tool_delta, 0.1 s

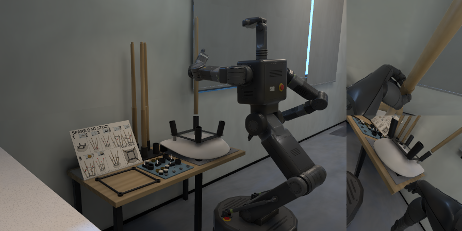R 613 638 2088, -16 99 5, -94 -17 29, 96, tips 15 -12 123, 21 106 124, 4 106 125, -13 107 122, -28 104 102. L 177 172 2358, 30 70 65, 93 -7 -36, 28, tips 15 -24 124, 21 -68 126, 4 -67 125, -12 -61 121, -28 -62 109. Base. Camera 1266, 0 21 98, 100 0 0

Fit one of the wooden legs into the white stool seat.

R500500500500500500500t500500500i500500500r500500500 L499500500500500500485t504458481i499527489m501514495r501505499l500500500 B500500500
